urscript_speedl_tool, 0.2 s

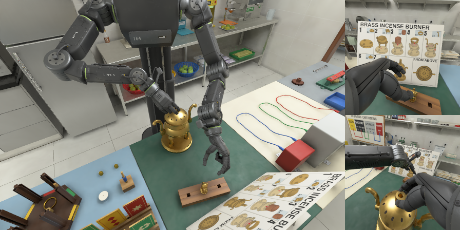R -4 478 541, 48 85 23, 50 -4 -87, 19, tips 12 26 104, 18 57 107, 2 57 107, -8 34 56, -18 32 50. L 125 554 299, -40 74 -53, -80 0 60, 45, tips 13 -10 105, 19 -69 106, 5 -68 105, -8 -33 56, -17 -33 50. Base. Camera 705, -2 69 72, 100 4 0

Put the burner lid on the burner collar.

speedl(in_tool([-0.005, 0.000, 0.007, 0.00, 0.00, 0.00]), a=5) # right
rq_move(243) # right
set_thumb([0.000, 0.000, 0.000]) # right
set_index([0.000, 0.000, 0.000]) # right
set_middle([0.000, 0.000, 0.000]) # right
set_ring([0.000, 0.000, 0.000]) # right
set_little([0.000, 0.000, 0.000]) # right
speedl(in_tool([0.000, 0.000, 0.000, 0.00, 0.00, 0.00]), a=5) # left
rq_move(110) # left
set_thumb([0.000, 0.000, 0.000]) # left
set_index([0.000, 0.000, 0.000]) # left
set_middle([0.000, 0.000, 0.000]) # left
set_ring([0.000, 0.000, 0.000]) # left
set_little([0.000, 0.000, 0.000]) # left
set_base([0.000, 0.000, 0.00])
